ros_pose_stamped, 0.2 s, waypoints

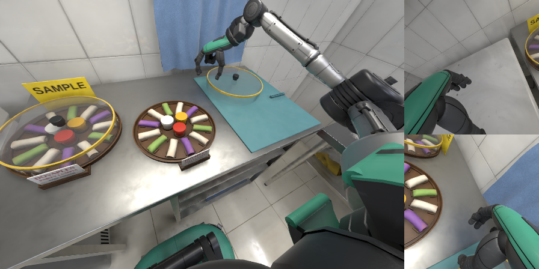R 626 -309 130, 0 0 -100, 73 68 0, 60, tips 15 12 124, 23 88 125, 6 86 125, -10 40 66, -21 39 60. L 337 480 299, 0 0 -100, -94 -33 0, 96, tips 15 12 123, 21 -106 124, 4 -106 125, -13 -107 122, -28 -104 102. Base. Head -26 38. Camera 180 -38 388, 53 -34 -77, -43 -90 11
right_pose: {position: {x: 0.6260, y: -0.3092, z: 0.1296}, orientation: {x: -0.398, y: -0.917, z: -0.001, w: 0.001}}
right_gripper: {position: 0.0596}
right_thumb: {thumb_x: 0.0151, thumb_y: 0.0125, thumb_z: 0.1242}
right_index: {index_x: 0.0234, index_y: 0.0878, index_z: 0.1254}
right_middle: {middle_x: 0.0062, middle_y: 0.0864, middle_z: 0.1252}
right_ring: {ring_x: -0.0099, ring_y: 0.0403, ring_z: 0.0657}
right_little: {little_x: -0.0212, little_y: 0.0390, little_z: 0.0596}
left_pose: {position: {x: 0.3373, y: 0.4797, z: 0.2989}, orientation: {x: -0.817, y: 0.577, z: -0.001, w: 0.001}}
left_gripper: {position: 0.0960}
left_thumb: {thumb_x: 0.0151, thumb_y: 0.0120, thumb_z: 0.1231}
left_index: {index_x: 0.0211, index_y: -0.1057, index_z: 0.1242}
left_middle: {middle_x: 0.0040, middle_y: -0.1062, middle_z: 0.1253}
left_ring: {ring_x: -0.0125, ring_y: -0.1069, ring_z: 0.1215}
left_little: {little_x: -0.0281, little_y: -0.1044, little_z: 0.1022}
base: {forward: 0.0000, left: 0.0000, turn_left: 0.000}
head: {pan: -0.454, tilt: 0.672}

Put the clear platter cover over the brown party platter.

right_pose: {position: {x: 0.6408, y: -0.3712, z: 0.1271}, orientation: {x: -0.483, y: -0.876, z: -0.001, w: -0.001}}
right_gripper: {position: 0.0460}
right_thumb: {thumb_x: 0.0151, thumb_y: 0.0164, thumb_z: 0.1242}
right_index: {index_x: 0.0235, index_y: 0.0763, index_z: 0.1254}
right_middle: {middle_x: 0.0062, middle_y: 0.0750, middle_z: 0.1252}
right_ring: {ring_x: -0.0099, ring_y: 0.0403, ring_z: 0.0656}
right_little: {little_x: -0.0214, little_y: 0.0394, little_z: 0.0592}
left_pose: {position: {x: 0.3373, y: 0.4798, z: 0.2989}, orientation: {x: -0.817, y: 0.577, z: -0.001, w: 0.001}}
base: {forward: 0.0000, left: 0.0001, turn_left: 0.000}
